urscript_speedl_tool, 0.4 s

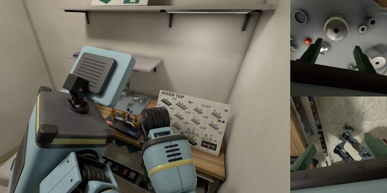R 33 470 313, 0 100 0, -30 0 -95, 110. L -188 607 1134, 0 100 -1, 99 0 -17, 71. Base. Camera 687, 1 51 86, 100 -1 0

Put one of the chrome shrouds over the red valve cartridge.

speedl(in_tool([0.000, 0.000, 0.000, 0.00, 0.00, 0.00]), a=5) # right
rq_move(0) # right
speedl(in_tool([0.054, -0.022, 0.011, -0.02, -0.01, -0.15]), a=5) # left
rq_move(90) # left
set_base([0.000, 0.000, 0.000])
